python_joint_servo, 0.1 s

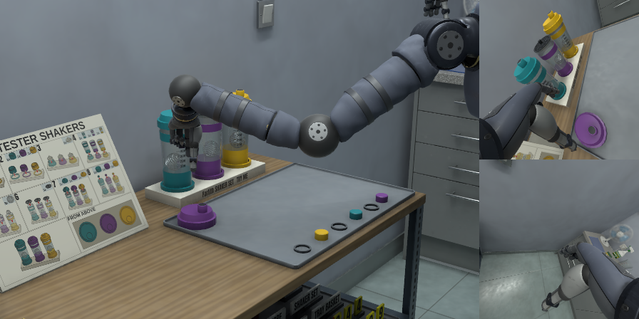R joints 100 19 -71 88 -116 98 -117, 589 -30 449, 0 0 -100, 100 0 0, 96, tips 15 -12 123, 21 106 124, 4 106 125, -13 107 122, -28 104 102. L joints -6 52 62 64 64 -93 -63, 297 736 161, 0 1 -100, -99 14 0, 96, tips 15 12 123, 24 -106 124, 6 -106 125, -10 -41 66, -21 -39 60. Torso joints 780. Base. Camera -1439 1007 738, 93 -21 -31, -22 -98 0
right.servo_j([1.752, 0.329, -1.243, 1.542, -2.017, 1.710, -2.033])
right.gripper.move(0.096)
right.move_thumb(0.015, -0.012, 0.123)
right.move_index(0.021, 0.106, 0.124)
right.move_middle(0.004, 0.106, 0.125)
right.move_ring(-0.013, 0.107, 0.122)
right.move_little(-0.028, 0.104, 0.102)
left.servo_j([-0.109, 0.916, 1.085, 1.124, 1.108, -1.621, -1.094])
left.gripper.move(0.096)
left.move_thumb(0.015, 0.012, 0.123)
left.move_index(0.024, -0.106, 0.124)
left.move_middle(0.006, -0.106, 0.125)
left.move_ring(-0.010, -0.041, 0.066)
left.move_little(-0.021, -0.039, 0.060)
torso.move(0.780)
base.move(0.000, 0.000, 0.000)

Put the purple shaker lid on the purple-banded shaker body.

left.servo_j([-0.140, 0.852, 1.098, 1.067, 1.106, -1.566, -1.212])
left.move_index(0.024, -0.105, 0.124)
left.move_ring(-0.010, -0.041, 0.067)
left.move_little(-0.020, -0.038, 0.059)
